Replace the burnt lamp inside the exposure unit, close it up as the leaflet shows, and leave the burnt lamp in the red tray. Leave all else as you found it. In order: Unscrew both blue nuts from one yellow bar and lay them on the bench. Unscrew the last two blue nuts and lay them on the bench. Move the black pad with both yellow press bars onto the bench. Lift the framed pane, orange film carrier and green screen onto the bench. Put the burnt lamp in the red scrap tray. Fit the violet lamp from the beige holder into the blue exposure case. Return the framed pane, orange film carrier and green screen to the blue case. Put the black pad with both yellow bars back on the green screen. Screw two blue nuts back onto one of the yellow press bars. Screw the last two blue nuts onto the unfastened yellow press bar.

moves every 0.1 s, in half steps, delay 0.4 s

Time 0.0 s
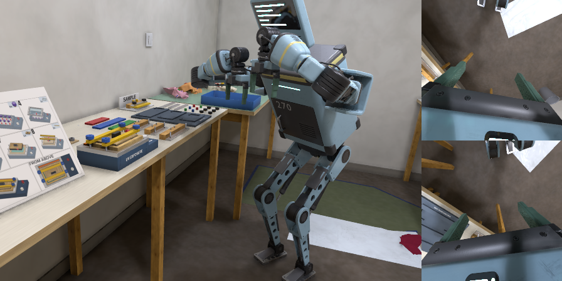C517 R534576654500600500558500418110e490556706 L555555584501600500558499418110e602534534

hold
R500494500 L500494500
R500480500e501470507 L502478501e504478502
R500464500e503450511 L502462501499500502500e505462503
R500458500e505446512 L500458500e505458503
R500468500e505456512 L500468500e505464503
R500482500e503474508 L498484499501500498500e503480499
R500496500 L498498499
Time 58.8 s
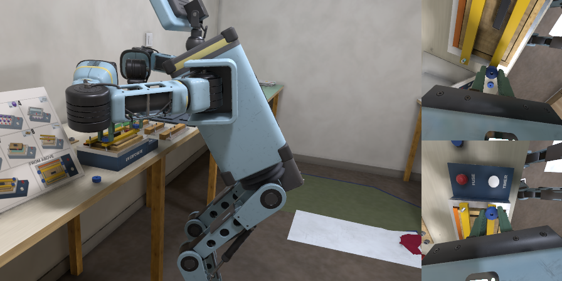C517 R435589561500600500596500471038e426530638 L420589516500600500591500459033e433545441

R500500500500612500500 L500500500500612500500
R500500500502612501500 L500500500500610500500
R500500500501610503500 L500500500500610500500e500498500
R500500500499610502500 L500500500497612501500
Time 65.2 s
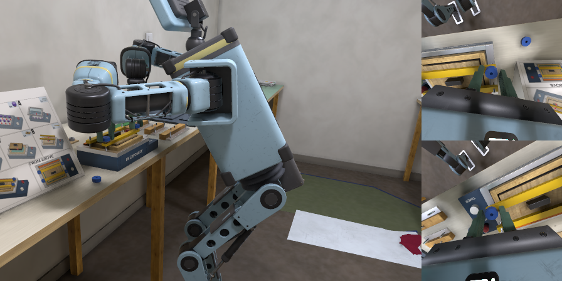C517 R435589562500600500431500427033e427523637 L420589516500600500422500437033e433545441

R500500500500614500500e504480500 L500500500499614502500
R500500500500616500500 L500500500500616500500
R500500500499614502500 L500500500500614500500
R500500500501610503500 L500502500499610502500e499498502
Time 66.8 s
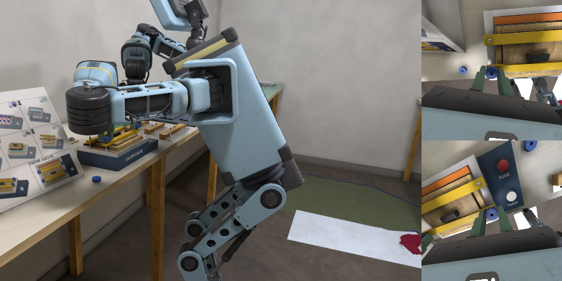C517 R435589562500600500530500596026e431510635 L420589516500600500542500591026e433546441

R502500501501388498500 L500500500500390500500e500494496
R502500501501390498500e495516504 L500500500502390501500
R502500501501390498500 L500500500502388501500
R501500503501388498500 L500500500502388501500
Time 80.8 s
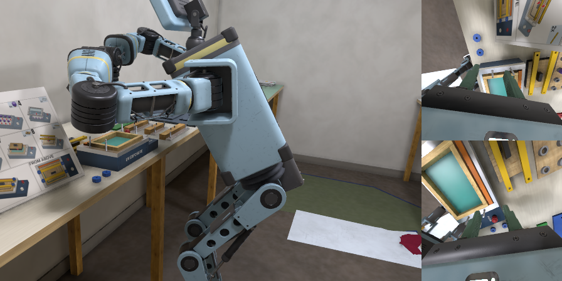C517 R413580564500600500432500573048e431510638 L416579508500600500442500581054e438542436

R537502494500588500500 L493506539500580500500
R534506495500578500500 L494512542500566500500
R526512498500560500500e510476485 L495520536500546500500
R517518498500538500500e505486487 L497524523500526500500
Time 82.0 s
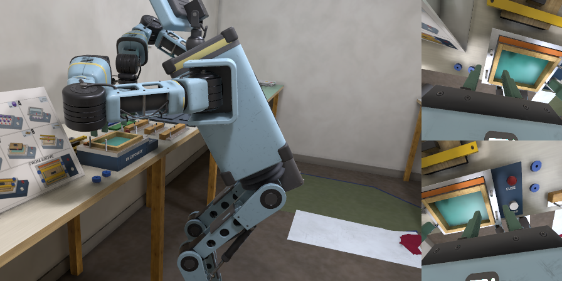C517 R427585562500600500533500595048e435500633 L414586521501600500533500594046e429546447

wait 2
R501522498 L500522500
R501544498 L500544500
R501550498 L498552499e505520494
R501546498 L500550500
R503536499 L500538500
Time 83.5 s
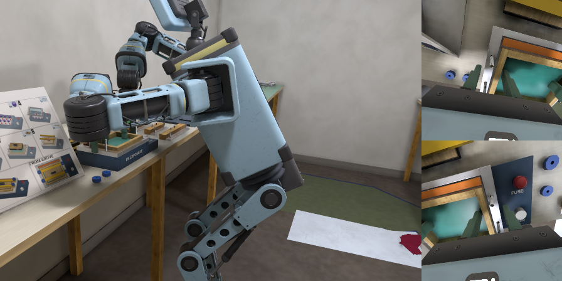C517 R427599562500600500532500595048e431507629 L414600521501600500533500594046e430552446

hold
hold
hold
hold
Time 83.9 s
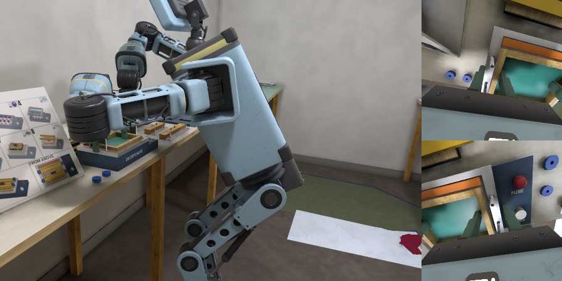C517 R427598562500600500532500595048e431507629 L414600520501600500533500594030e430552446

hold
hold
R498494499500500500490 L500492500502500501490
R498484499 L500484500
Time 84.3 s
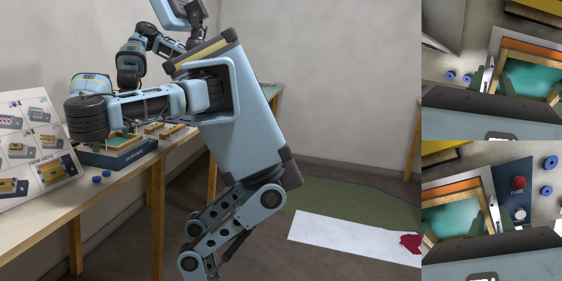C517 R428598562500600500532500595032e431507629 L414600521500600500533500594033e430552446

R499466497500500500495 L501466498500500500490
R501454498 L502452501
R498446499 L502442501502500501500
R495444502498498499500 L500442504502498501500
R482454518498488499500 L501452516502488501500
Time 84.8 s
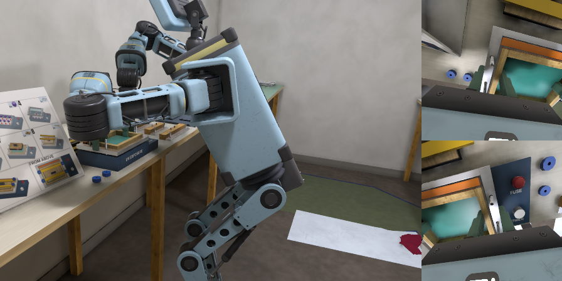C517 R427595562500600501532499595032e432505630 L414596520500600499533500594033e430551446

R463468537500478500500e512496542 L500468530502478501500
R450484548498470499500e508508549 L498484542502470501500
R445496555498466499500 L499494549502466501500
R443500554498464499500 L499500554502464501500
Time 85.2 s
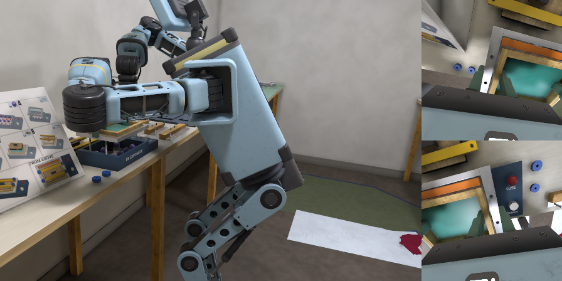C517 R426584563500600500528500596032e435501635 L414585521500600499529501596033e428545448

R442500551500464500500 L500500556502464501500e477492549
R443500549500464500500 L500500556502464501500
R444502547498464499500 L499500558502464501500
R443502545498464499500 L499500563502464501500
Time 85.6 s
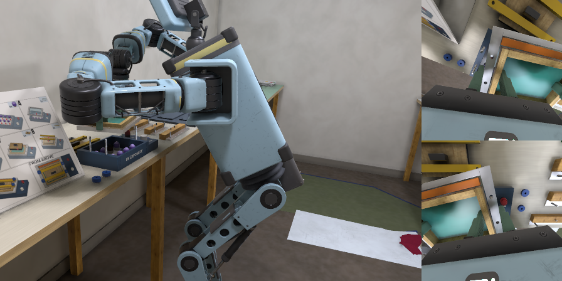C517 R414582575500600500503500600032e436505645 L414583531500600499503501600033e423544457

R444500543500464500500 L498500564504464502500
R445500541500464500500 L498500564504464502500
R447500538498464499500 L497500566502464501500
R447500538498464499500 L495500570502464501500
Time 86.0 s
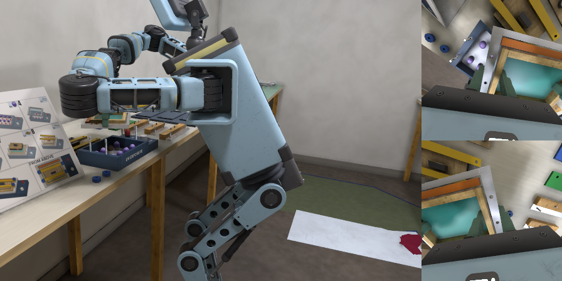C517 R402582586500600500475500597032e436510653 L414583543501600499475502597033e419543468

R446500535498464499500 L493500571501464503500
R448500531500464500500 L493500571501466503500e494490563
R450502530500464500500 L492500572502466501500e497490566
R453500530498464499500e492510489 L491500574502464501500e502492571
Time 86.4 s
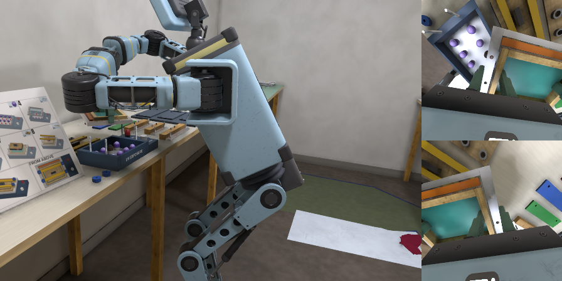C517 R388582597500600500446500584032e436515655 L413583559501600499446501584033e416543482

R454500528498464499500 L490500576501464503500
R455500526500464500500 L487500577503464504500
R456504524501466498500 L486504578502466501500
R456512524501466498500 L483512579502466501500
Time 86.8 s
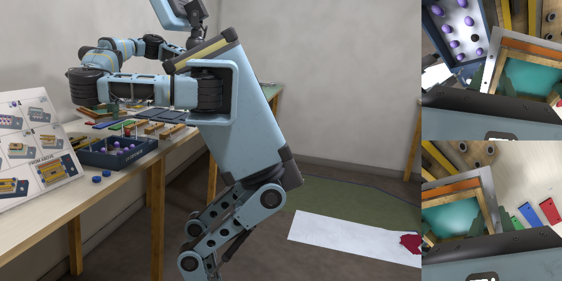C517 R377582604500600500424500565032e435518655 L411583575501600499425501566033e415541497

R461524523498466499500 L484524575501466503500
R472546515498476499500 L487548556501476503500
R485568508500486500500 L490568536501486503500
R493578501500494500500 L495576518e507534513
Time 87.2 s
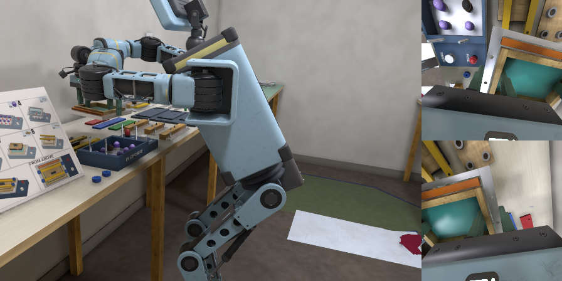C517 R368584610500600501411500545032e432522651 L409585590501600500411501545033e417541514

R499576497 L497574505e504532502
R503564495 L500564500e503532499
R503550495 L500550500e504526497
R502536496 L500536500e503518499
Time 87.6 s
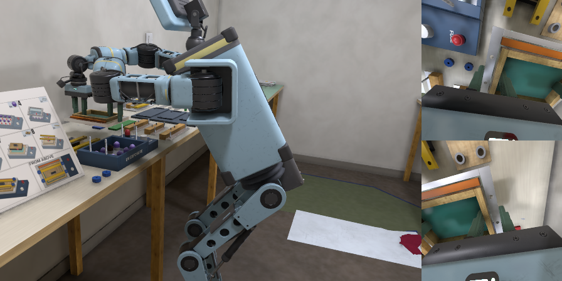C517 R363599613499600500405499532032e430530650 L407600598501600500405501532033e420547522

R502524496 L499522502
R502514496 L499514502
R504510497 L500510500
R505506496 L500506500
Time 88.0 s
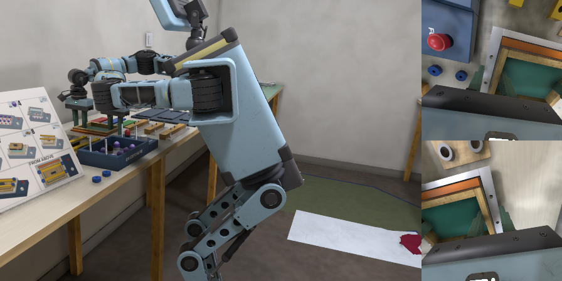C517 R363609613499600500405499532032e429536649 L407610598500600500405501532033e421553522

hold
R502502496
hold
hold
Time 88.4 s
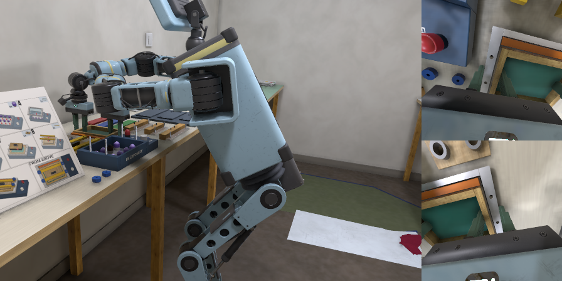C517 R363611613499600500405499532032e429537649 L407612598501600500405501532033e421554523

hold
R500500500500500500500 L500500500500500500500
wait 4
R500500500500502500515 L500500500500502500514
hold
hold
hold
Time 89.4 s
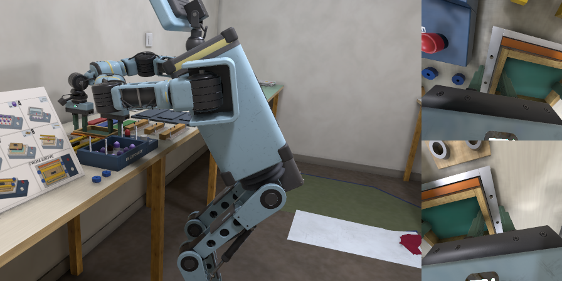C517 R363611613499600500405499532032e429537649 L407612598501600500405501532033e421554523

R501492498 L500490500501500503500
R504474497499500497500 L500468500
R504456497 L500438500
R501448498 L500410500
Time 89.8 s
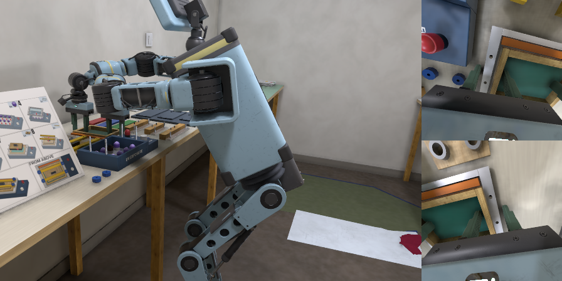C517 R363611613499600500405499533047e429537649 L407612598501600500405501533047e421554523

R500444500 L501396489
R500440500 L503396468e487446468
R501436498 L508418437e480456440
R503434495 L514454399e475482401
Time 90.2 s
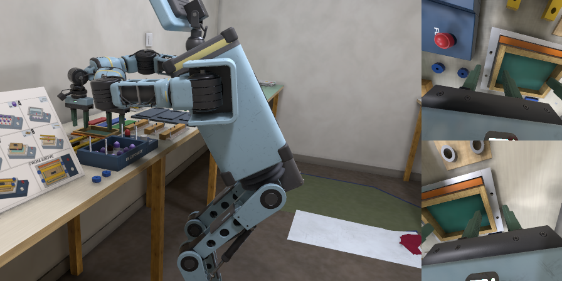C517 R364603612500600500405500533047e429533650 L407599598500600500405500533047e420548522

R512438481500500500503 L515482372e478502374
R526444459 L514492365e488490363
R542458436501500498505 L517498364e500484365
R558478420 L518498365e513492362
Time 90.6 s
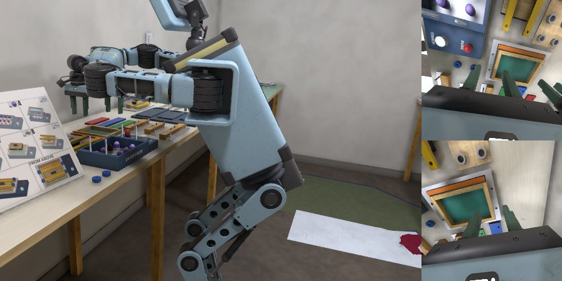C517 R364589612500600500405500532047e430527650 L408582585499600500405499532047e416539509

R564494407500500500504 L518498365e525500366
R566502404 L518498365e536506370
R566500404500500500505 L520500366499496497500e549508372
R565500405 L523500365499492497500e562506372
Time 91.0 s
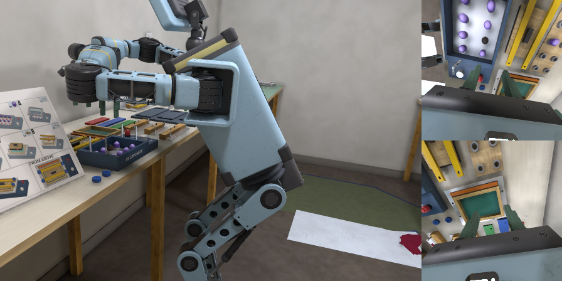C517 R373579599500600500405500532055e431520648 L412580555499600500405499532047e416537479

R566500404501500498504 L525500364499490497500e576506375
R568500405 L529500366498488499500e589506382
R566500404498500499505e493484440 L534502366498484499500e604506387
R565500405 L535500367498482499500e620500396
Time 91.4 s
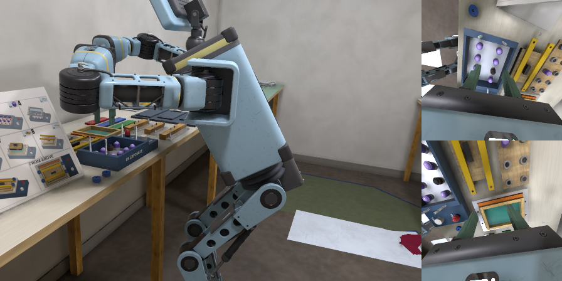C517 R387580577499600500405499532064e430517641 L416580526500600501404499529047e427538450

R565498405500500500504 L536500370498480499500
R565502405 L537504373501478498500
R560504412500500500503 L534502382501478498500
R549508428 L528500404498482499500
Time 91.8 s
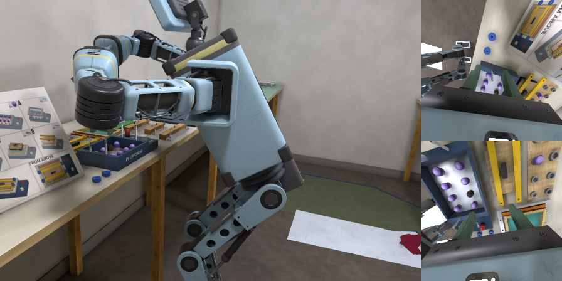C517 R404579553500600500405500532077e428513627 L424579493499600500401499517047e450539425

R534516452 L520500431498488499500
R515522481 L511500456498492499500
R502520496 L506500476
R500512500 L503500486500498500500
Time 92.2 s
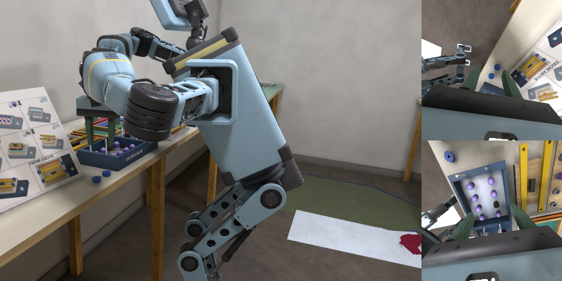C517 R415580537500600501405500532080e428513611 L430579471500600501400500503047e478539412

R500506500 L502500492500498500500
hold
hold
hold
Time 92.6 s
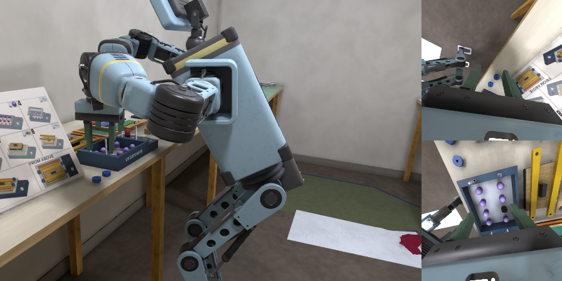C517 R417584534500600500405500533080e428515608 L432579464500600500400500499047e486538410

R495514518500500500485
R491528538500500500464
R487538552
R484544557500500500473
